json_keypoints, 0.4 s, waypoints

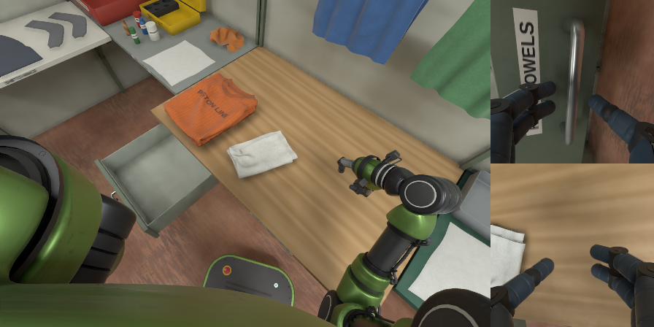R 449 -204 981, 35 7 -93, -51 -82 -26, 39, tips 0 -28 145, 12 27 146, -12 28 147. L 242 609 687, 83 -49 -28, -23 17 -96, 35, tips 0 27 146, 12 -25 147, -12 -25 146. Base. Head 15 60. Camera 96 19 1557, 48 13 -87, 26 -97 0
{"right": {"points": [407.0, -212.2, 1092.8, 464.4, -179.4, 988.4, 434.1, -227.6, 973.3], "thumb": [0.0, -28.5, 145.5], "index": [11.5, 27.3, 146.3], "middle": [-11.5, 27.6, 146.5]}, "left": {"points": [142.4, 666.7, 720.5, 235.6, 613.1, 660.6, 248.0, 604.0, 713.2], "thumb": [0.0, 26.6, 145.6], "index": [11.5, -25.3, 146.9], "middle": [-11.5, -25.3, 146.4]}, "base": [0.0, 0.0, 0.000], "head": [0.262, 1.049]}

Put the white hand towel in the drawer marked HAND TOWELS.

{"right": {"points": [407.1, -212.4, 1092.8, 464.5, -179.5, 988.4, 434.2, -227.8, 973.2], "thumb": [0.0, -28.8, 145.5], "index": [11.5, 27.5, 146.2], "middle": [-11.5, 27.5, 146.4]}, "left": {"points": [125.4, 663.7, 767.1, 217.6, 629.5, 693.0, 232.1, 608.0, 741.1], "thumb": [0.0, 26.7, 145.5], "index": [11.5, -25.4, 146.8], "middle": [-11.5, -25.4, 146.4]}, "head": [0.261, 1.049]}
